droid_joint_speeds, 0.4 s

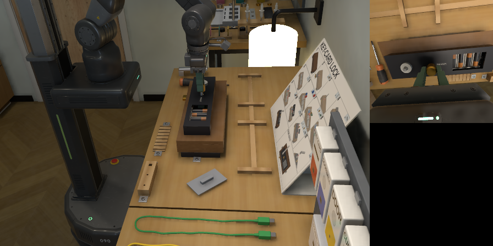R joints 17 36 98 0 46 -17, 460 -189 134, 0 0 -100, 0 -100 0, 26. Torso joints 486. Camera 584 -1263 721, -14 81 -56, 99 12 -8

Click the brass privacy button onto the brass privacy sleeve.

[-0.01, 0.00, 0.01, 0.00, -0.01, 0.01, 0.85, 0.000]
